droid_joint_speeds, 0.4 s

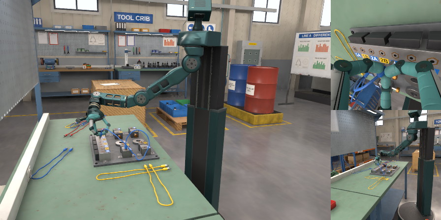R joints 51 47 48 62 -95 126, 505 -275 943, 8 53 -84, -92 -28 -27, 7, tips 0 -14 137, 6 3 131, -12 7 137. Torso joints 700. Base. Camera 1268 820 1414, -74 -63 -24, -65 76 2

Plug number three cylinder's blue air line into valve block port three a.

[-0.03, 0.05, -0.19, -0.05, 0.06, -0.05, 1.00, 0.000, 0.000, 0.002, 0.000, 0.000, 0.000, 0.000, 0.000, 0.000, 0.000, 0.000, 0.000, 0.000]
